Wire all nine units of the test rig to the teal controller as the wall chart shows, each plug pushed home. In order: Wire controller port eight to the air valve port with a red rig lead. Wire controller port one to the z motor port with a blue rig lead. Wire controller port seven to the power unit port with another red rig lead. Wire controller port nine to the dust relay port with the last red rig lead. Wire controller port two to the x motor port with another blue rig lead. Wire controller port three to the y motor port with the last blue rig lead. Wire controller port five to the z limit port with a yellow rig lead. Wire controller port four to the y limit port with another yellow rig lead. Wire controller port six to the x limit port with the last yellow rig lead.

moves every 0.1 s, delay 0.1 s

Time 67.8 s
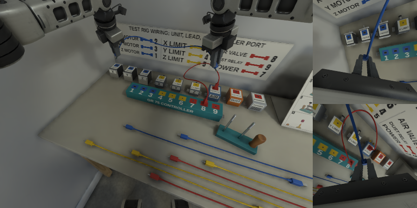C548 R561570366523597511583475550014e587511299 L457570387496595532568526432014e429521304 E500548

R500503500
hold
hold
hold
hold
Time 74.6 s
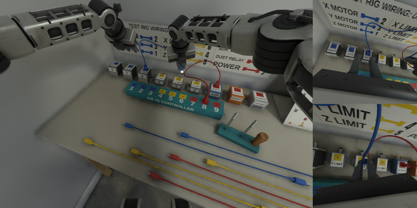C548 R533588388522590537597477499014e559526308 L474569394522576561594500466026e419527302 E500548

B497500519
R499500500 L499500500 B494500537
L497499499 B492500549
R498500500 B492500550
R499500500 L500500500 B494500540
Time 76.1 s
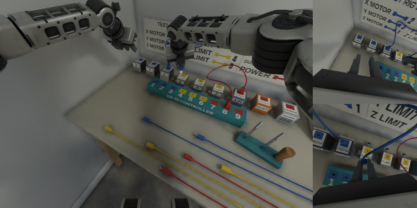C548 R531588388522590538598478495014e558526308 L472567393522576561594500466026e418527301 E500548

R463498493512515504500 L468480493
R455499492515518505500 L471481493
R453500491516519505500e463501496 L479486495
R458505492515518505500e460506494 L490494498
R466509494512514505500 L497498500
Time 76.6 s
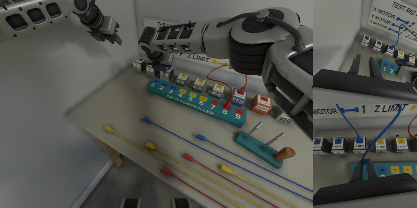C548 R509588384529580553592492463014e546525307 L459558390522576561594500466026e408524296 E500548

R478516495508509503500
R488518497504505502500e486520496 L500500500e500500500
R495515499 Le500497500
R499510500
R500505500
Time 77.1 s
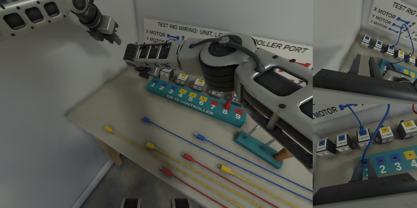C548 R501595382532576557587500451014e534534304 L458558390522576561594500466026e407524296 E500548

hold
hold
hold
hold
R501501500500501499500
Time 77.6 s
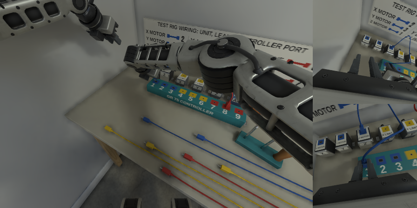C548 R501596382532576557587500451014e534534304 L458558390522576561594500466026e407524296 E500548

R502503501501501499500
R502504501
R502505501
R500506500500501500500
R499506500
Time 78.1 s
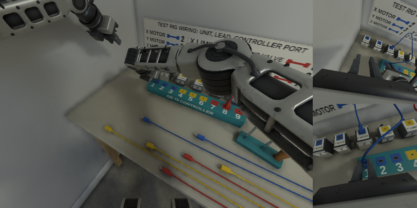C548 R502598383533575557587500450014e534536304 L458558390522576561594500466026e407524296 E500548

R500506500
R500507500
R500508500
R500508500
R500510500
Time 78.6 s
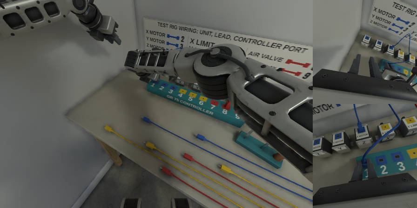C548 R502600383534575557586500449014e532538303 L458558390522576561594500466026e407524296 E500548

R500512500
R500513500
R500514500
R500512500e501511499
hold
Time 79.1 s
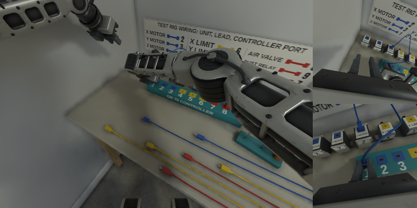C548 R502602383534574558586500449014e531540303 L458558390522576561594500466026e407524296 E500548

R500502501499500501500e501495500
Re500494500
hold
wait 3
R500502500499499500500
R500503500499499500512
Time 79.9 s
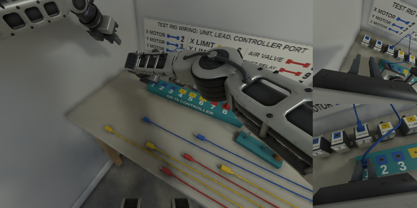C548 R502602383534575557586500449014e531539303 L458558390522576561594500466026e407524296 E500548

hold
hold
hold
hold
hold
R498495497
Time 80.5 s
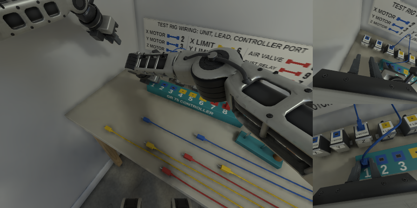C548 R502602383534575557587499450026e532539303 L458558390522576561594500466026e407524296 E500548

R496489493
R493479487
R490470482
R489459479 L500501499
R490454476 L499502498499501501500
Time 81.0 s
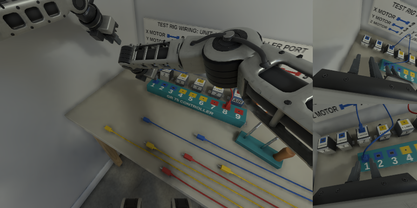C548 R498591376533575557587500450026e535532304 L458558390522576561594500466026e407524296 E500548

R502457475e519464501 L498505493496503505500
R516466475e529466501 L497509486493505509500
R535479476e543471501 L496513478489508513500
R549490476e554477499 L494518472486511516500
R557495477497499499500e560481495 L494520467485512518500
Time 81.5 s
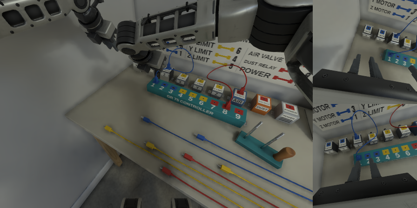C548 R507573363533575558587500450026e549514305 L456563382515586549590509456026e408522296 E500548

R559496478495496498500e561484490 L495520463485511518500
R558494478491491495500 L496520460487509515500
R556493478486486493500 L499521458490508512500
R554490479483483491500 L501522456492506509500
R553488479481480490500e549491472 L502521455493505508500e490501494
